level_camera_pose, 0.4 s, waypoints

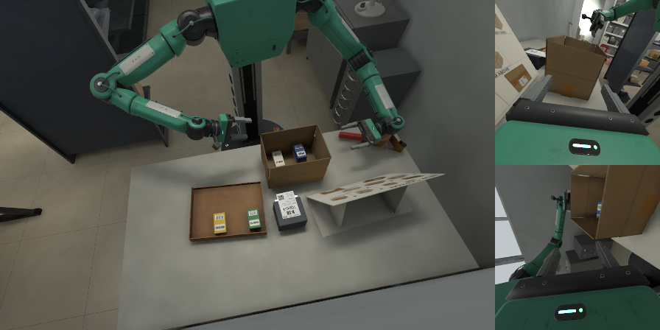R -60 800 655, 92 34 22, -27 92 -27, 71. L 395 918 674, -97 8 -22, -23 -6 97, 100. Base. Camera 1066, -6 86 51, 100 7 0
R485700414592534522473592473071 L599729418403508478477494597100 B500500500

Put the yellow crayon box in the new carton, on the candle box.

R477703394593527473465587466071
